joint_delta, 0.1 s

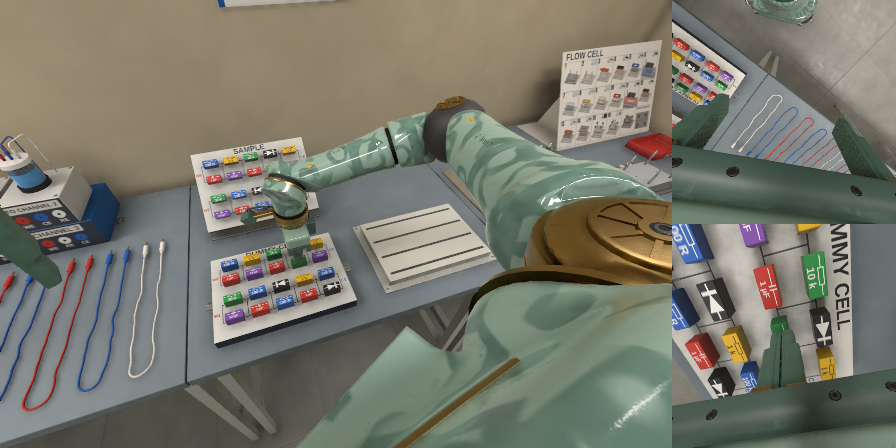R joints 80 49 -103 95 -124 81 -39, 455 -279 60, 0 0 -100, 90 -43 0, 0. L joints 139 25 -107 111 161 -98 106, 340 76 414, 0 0 -100, 0 100 0, 110. Torso joints 438. Base. Head -44 46. Camera 94 -56 596, 50 -48 -72, -69 -72 0

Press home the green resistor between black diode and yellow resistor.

R498499500498501498500515 L500500500499500500500500 B500500500 E501500
